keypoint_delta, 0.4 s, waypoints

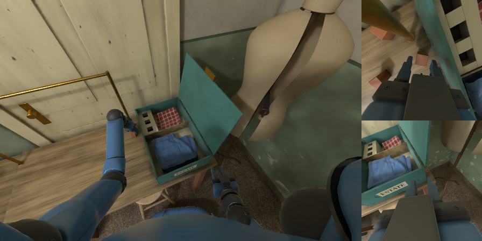R 170 674 217, -8 51 86, 99 0 10, 30. L -312 760 501, 6 96 26, 97 0 -25, 48. Base. Head -6 53. Camera 829, 0 79 61, 100 0 0

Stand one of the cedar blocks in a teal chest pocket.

R500500500 L501528510503500496505500502 B500500500
